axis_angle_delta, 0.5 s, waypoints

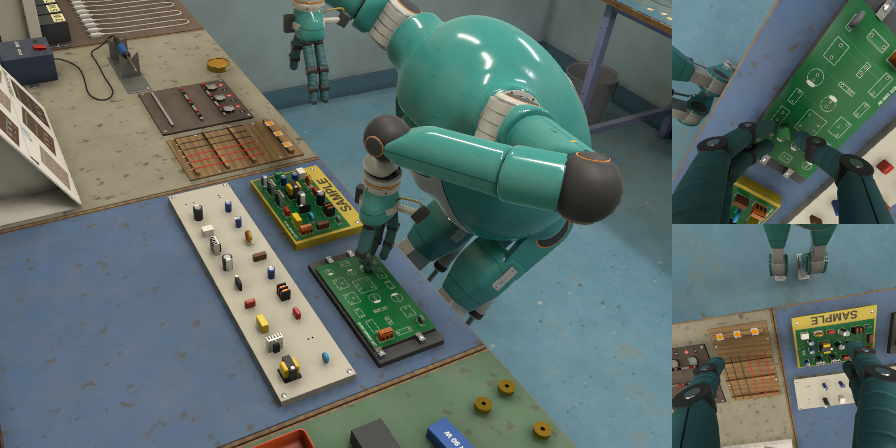R 362 -86 207, 0 0 -100, 0 100 0, 126, tips 0 -75 146, 12 74 147, -12 74 147. L 367 286 53, 0 0 -100, 77 64 0, 21, tips 0 19 146, 12 -18 146, -12 -18 146. Base. Camera 802 1104 834, -32 -72 -61, -93 37 5

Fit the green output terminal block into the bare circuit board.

left position: 0.0 0.1 -2.1; rotation: -0.01 0.05 -1.00 6.7; gripper: 2.0; thumb: 0.0 0.0 0.0; index: 0.0 0.0 0.0; middle: 0.0 0.0 0.0
base: 0.0 0.0 0.0
